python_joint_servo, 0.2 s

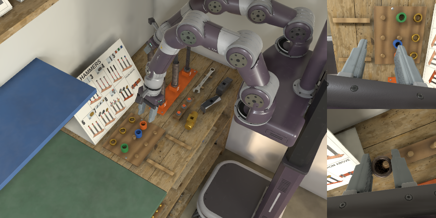R joints -14 75 3 64 -61 15 -98, 677 -93 210, 53 -11 -84, -20 -98 0, 33. L joints 6 30 41 87 -41 22 -68, 446 284 256, 5 26 -96, 98 -18 0, 46. Torso joints 890. Base. Camera -85 1027 1452, 32 -53 -79, -85 -53 1
right.servo_j([-0.236, 1.312, 0.057, 1.113, -1.064, 0.264, -1.716])
right.gripper.move(0.033)
left.servo_j([0.099, 0.515, 0.717, 1.527, -0.719, 0.392, -1.184])
left.gripper.move(0.046)
torso.move(0.890)
base.move(0.000, 0.000, 0.000)

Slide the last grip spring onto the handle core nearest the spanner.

right.servo_j([-0.240, 1.114, 0.087, 1.276, -1.029, 0.331, -1.652])
right.gripper.move(0.000)
left.servo_j([0.099, 0.512, 0.720, 1.528, -0.723, 0.389, -1.179])
